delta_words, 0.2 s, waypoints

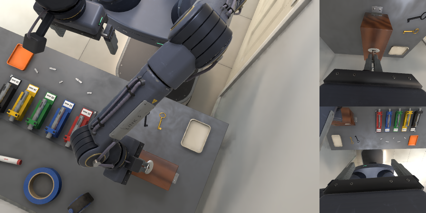R -154 515 256, 0 100 0, -94 0 34, 110. L -46 754 -8, 45 87 -20, 41 -1 91, 5. Camera 1716, 0 98 21, 100 0 0

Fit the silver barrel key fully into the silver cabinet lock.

R right 0 tipaway 0 L down 4 close 5
